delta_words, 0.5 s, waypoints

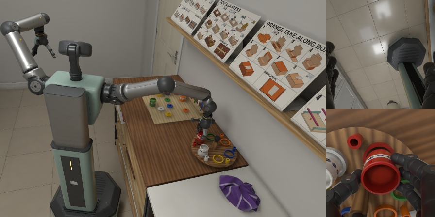R 378 999 1145, 0 100 2, -4 -2 100, 49, tips 0 -34 145, 23 23 147, 0 33 146, -23 23 146. L -818 785 1653, 0 100 0, 100 0 -6, 126, tips 0 76 145, 23 -74 147, 0 -74 147, -23 -74 147. Base. Camera 1104, 7 58 81, 99 -12 0

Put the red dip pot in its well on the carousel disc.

R right 1 down 12 near 1 tipleft 1 close 15t500514497i500490498m500492499r500493498 L right 0 tipaway 0 B500500500
